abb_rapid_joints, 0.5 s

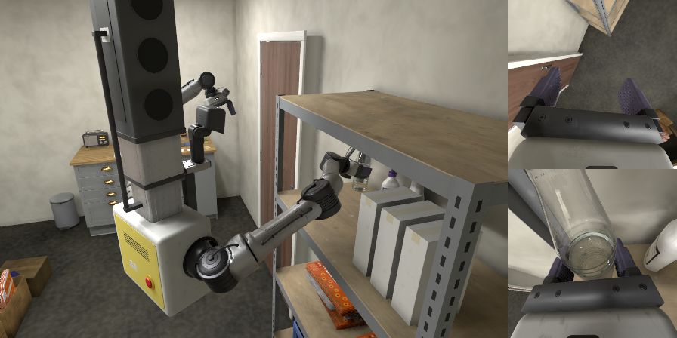R joints 116 22 -117 60 -130 56 80, 812 -267 114, 87 -37 -31, -40 -92 0, 61. L joints 149 36 -119 63 142 -99 105, 509 277 308, 21 -36 -91, -94 20 -29, 94. Torso joints 535. Base. Camera -424 -834 631, 66 65 -37, 70 -71 -1
T_ROB_R: MoveAbsJ [115.7,21.9,-117.4,59.6,-130.2,56.0,79.5], vmax, fine, tool0;
T_ROB_R: g_MoveTo 60.8;
T_ROB_L: MoveAbsJ [149.4,35.9,-118.7,63.0,141.6,-99.0,105.1], vmax, fine, tool0;
T_ROB_L: g_MoveTo 94.0;
Set_torso [535.2];
Set_base [0.0,0.0,0.0];

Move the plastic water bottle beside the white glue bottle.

T_ROB_R: MoveAbsJ [110.7,20.1,-116.0,47.2,-126.5,43.5,69.8], vmax, fine, tool0;
T_ROB_R: g_MoveTo 55.5;
T_ROB_L: MoveAbsJ [149.4,35.8,-118.7,62.7,141.6,-99.1,105.0], vmax, fine, tool0;
